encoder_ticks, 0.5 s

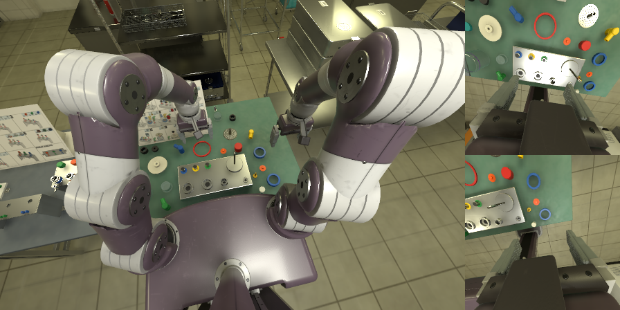R joints 18 -2 15 128 0 39 -18, 309 -280 346, 0 1 -100, 0 -100 -1, 94. L joints -22 24 7 108 0 40 22, 411 37 310, 0 1 -100, 0 -100 -1, 94. Torso joints 853. Base. Camera 4 -24 890, 46 -9 -88, -20 -98 -1
2258,2030,2217,3506,2047,2487,1838,94,1794,2326,2128,3281,2048,2505,2302,94,853,0,0,2048

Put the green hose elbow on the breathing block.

2262,2032,2217,3504,2047,2487,1835,94,1791,2328,2127,3278,2049,2507,2304,94,853,0,1,2049
